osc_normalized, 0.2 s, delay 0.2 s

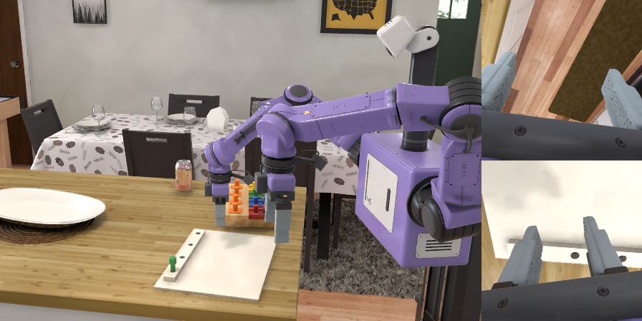R 507 -287 106, -1 -1 -100, 7 100 -1, 46. L 441 225 304, 0 0 -100, 0 100 0, 94. Base. Camera 659 1235 757, -13 -95 -29, -99 13 2

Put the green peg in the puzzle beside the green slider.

[0.202, 0.213, 0.001, 0.000, 0.000, 0.000, 0.02, 0.000, 0.000, 0.000, 0.000, 0.000, 0.000, -1.00, 0.000, 0.000, 0.000]
